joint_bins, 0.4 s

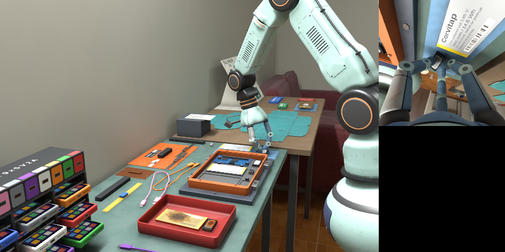R joints 32 23 114 -1 52 68, 267 -220 26, -32 7 -94, -18 -98 -1, 8, tips 0 -22 146, 5 3 146, -6 3 146. Torso joints 192. Base. Camera 43 994 445, 37 -89 -26, -93 -37 -3

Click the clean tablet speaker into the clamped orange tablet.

129 128 128 128 128 127 0 128 131 127 125 126 126 131 126 126 128 128 128 128
